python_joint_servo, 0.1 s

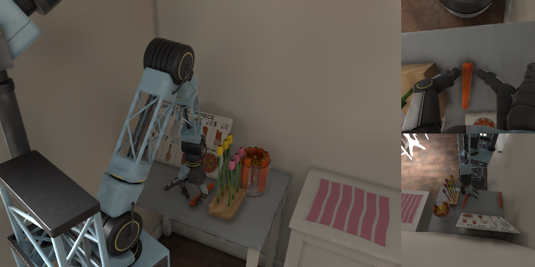R joints -5 29 10 129 -13 22 -72, 535 125 784, 0 0 -100, -15 99 0, 35, tips 0 -30 176, 30 124 157, 0 28 178, -30 124 157. Torso joints 414. Base. Camera -316 -678 1806, 64 57 -51, 68 -74 2
arm.servo_j([-0.096, 0.505, 0.183, 2.257, -0.224, 0.392, -1.259])
arm.gripper.move(0.035)
arm.move_thumb(0.000, -0.030, 0.176)
arm.move_index(0.030, 0.124, 0.157)
arm.move_middle(0.000, 0.028, 0.178)
arm.move_ring(-0.030, 0.124, 0.157)
torso.move(0.414)
base.move(0.000, 0.000, 0.000)

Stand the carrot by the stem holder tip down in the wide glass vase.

arm.servo_j([-0.115, 0.540, 0.163, 2.259, -0.236, 0.354, -1.238])
arm.gripper.move(0.036)
arm.move_thumb(0.000, -0.031, 0.176)
arm.move_middle(0.000, 0.029, 0.178)
